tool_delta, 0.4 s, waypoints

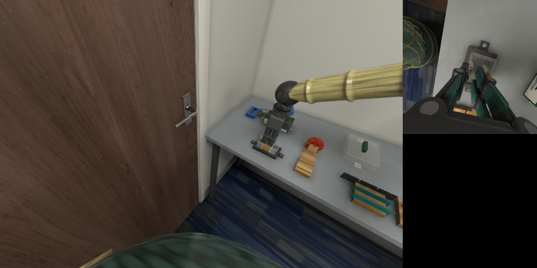R 305 506 505, -1 100 0, 63 0 77, 16. Camera 583, 0 68 73, 100 0 0

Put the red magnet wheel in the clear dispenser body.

R460535464500499499519
